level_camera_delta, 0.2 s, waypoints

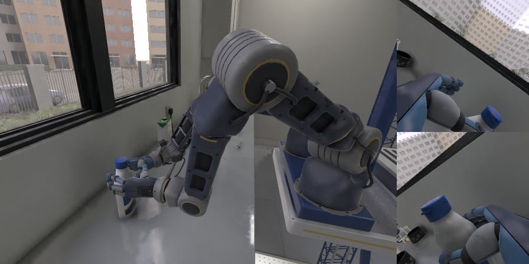R -238 391 560, -25 21 -95, -97 0 25, 60, tips 13 3 104, 18 75 105, 3 77 105, -10 76 102. L -194 317 478, -58 5 81, 81 0 58, 81, tips 13 10 103, 18 -89 104, 3 -89 105, -11 -90 102. Camera 535, 1 37 93, 100 -2 0

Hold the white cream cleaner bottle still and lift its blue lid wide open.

R498500494500500500487t500507500i500493500m500492500r500492500 L480513513500500500500
